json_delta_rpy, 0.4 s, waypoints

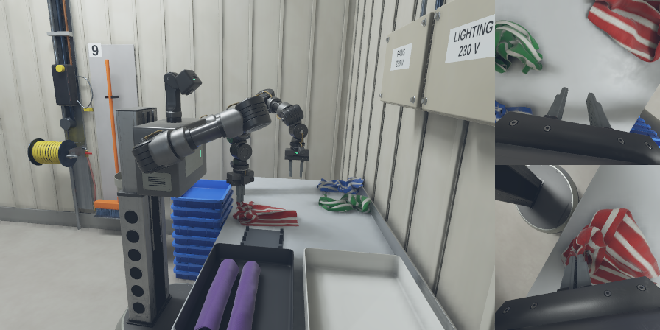R 336 -12 82, -1 0 -100, 68 73 0, 2. L 559 214 142, 0 0 -100, -100 -3 0, 36. Base. Camera 580 -1249 558, -17 95 -25, 98 17 1

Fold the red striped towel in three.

{"right": {"position": {"x": 0.1, "y": 0.4, "z": 0.0}, "rotation": {"roll": 0.0, "pitch": 0.0, "yaw": -0.5}, "grip": 0.33}, "left": {"position": {"x": -0.1, "y": 0.2, "z": 0.3}}}
